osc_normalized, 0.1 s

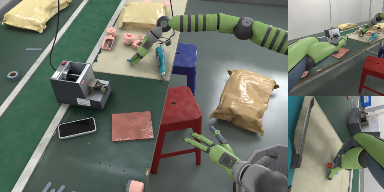R 958 -306 15, 59 -20 -78, 24 97 -6, 12, tips 17 22 147, 15 65 144, 6 34 82. L 541 301 143, 15 -52 -84, -89 30 -34, 22, tips 79 -102 100, 32 -134 135, 6 -144 143. Camera 644 838 922, 16 -69 -71, -98 -21 -2

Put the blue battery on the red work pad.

[0.000, 0.000, 0.000, 0.000, 0.000, 0.000, 0.84, 0.002, 0.033, 0.000, 0.000, -0.017, 0.001, -0.002, 0.003, 0.006, 0.000, 0.000, 0.000, 0.000, 0.000, 0.000, 0.62, 0.000, 0.000, 0.000, 0.000, 0.000, 0.000, 0.000, 0.000, 0.000]
